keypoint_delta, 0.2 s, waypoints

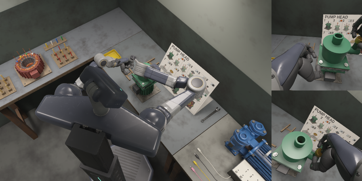R 59 1209 843, -8 99 10, 79 0 61, 19, tips 18 23 107, 18 71 108, 6 43 71, -10 40 62, -21 39 56. L -71 1253 909, 50 82 -28, -51 1 -86, 13, tips 17 -27 107, 17 -67 108, 7 -43 74, -10 -40 66, -21 -39 59. Base. Camera 1466, -3 86 52, 100 3 0

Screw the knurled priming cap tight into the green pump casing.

R503502502494499497502500503t498497500i499503500m500500504r500500501l500500502 L501501501503499504498499496t500501500i500499500m500500500r500500500l501500500
